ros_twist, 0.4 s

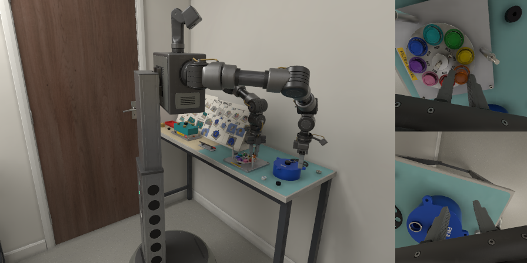R 555 -383 111, 0 0 -100, -70 -72 0, 44. L 471 -99 59, 0 0 -100, 99 -14 0, 24. Base. Camera -311 -1300 639, 32 90 -30, 94 -34 1

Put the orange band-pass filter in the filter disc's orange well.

right_twist: {linear: {x: 0.000, y: 0.000, z: 0.000}, angular: {x: 0.00, y: 0.00, z: 0.00}}
right_gripper: {position: 0.044}
left_twist: {linear: {x: 0.001, y: 0.001, z: -0.027}, angular: {x: 0.00, y: 0.00, z: 0.00}}
left_gripper: {position: 0.014}
cmd_vel: {linear: {x: 0.000, y: 0.000}, angular: {z: 0.000}}
